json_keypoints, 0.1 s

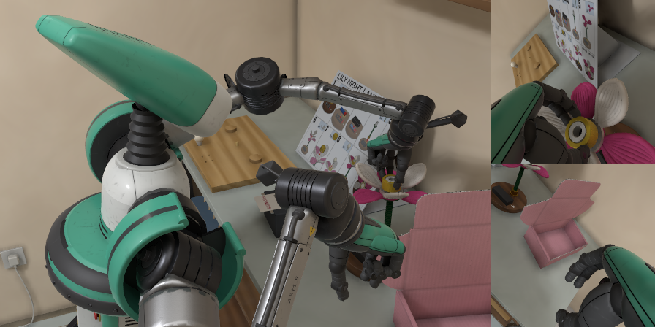R 279 -320 1135, -1 0 -100, 96 30 -1, 37, tips 15 21 124, 24 73 126, 6 73 126, -10 40 66, -21 39 60. L 585 71 1028, 0 0 -100, -13 -99 0, 35, tips 16 -22 124, 23 -72 125, 6 -71 125, -10 -40 61, -21 -39 55. Base. Camera -39 -837 1649, 26 84 -47, 95 -32 -4
{"right": {"points": [279.3, -319.5, 1255.0, 251.3, -328.3, 1135.2, 305.8, -311.4, 1134.8], "thumb": [15.1, 20.5, 124.4], "index": [23.8, 72.7, 125.5], "middle": [6.2, 72.5, 125.5], "ring": [-9.7, 40.1, 65.7], "little": [-21.5, 39.3, 59.5]}, "left": {"points": [585.7, 71.3, 1148.2, 581.9, 43.6, 1028.3, 588.9, 98.0, 1028.0], "thumb": [15.5, -21.8, 124.1], "index": [23.5, -72.4, 125.3], "middle": [5.5, -71.0, 125.1], "ring": [-9.7, -39.9, 60.7], "little": [-20.8, -39.2, 54.7]}, "base": [0.0, 0.0, 0.000]}

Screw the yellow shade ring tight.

{"right": {"points": [279.3, -319.0, 1255.1, 251.2, -327.9, 1135.3, 305.9, -311.0, 1134.9], "thumb": [14.8, 20.3, 124.6], "index": [24.4, 72.0, 125.7], "ring": [-9.7, 40.0, 65.7], "little": [-21.3, 39.3, 59.6]}, "left": {"points": [586.8, 72.1, 1147.9, 575.4, 54.7, 1028.0, 597.3, 88.7, 1027.8], "thumb": [16.1, -35.6, 121.1], "index": [22.7, -64.9, 124.0], "middle": [5.5, -64.9, 123.5], "ring": [-9.7, -40.5, 58.0], "little": [-20.7, -39.8, 52.9]}}
